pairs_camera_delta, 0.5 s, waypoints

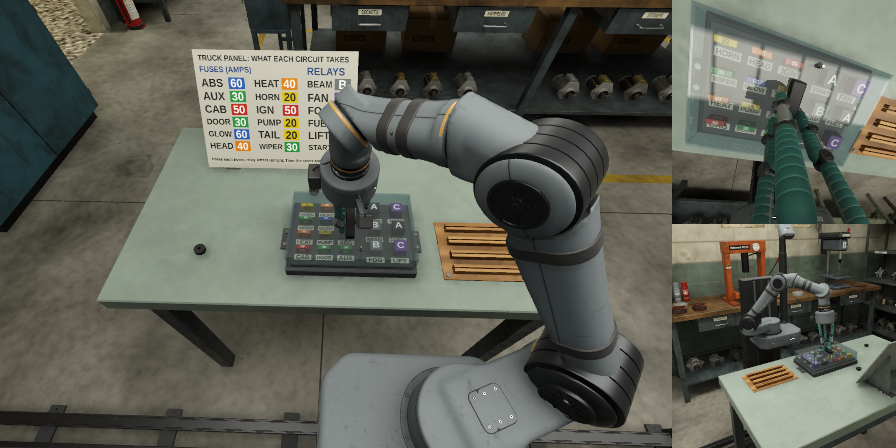R 25 -10 699, 1 44 90, 52 -77 37, 32. Base. Head 2 54. Camera 648, 0 -59 -81

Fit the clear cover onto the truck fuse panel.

position x=+1 y=+0 z=+0 rotation rx=+0.0 ry=+0.4 rz=-0.3 grip=+10 | head pan=-0.1 tilt=+0.0
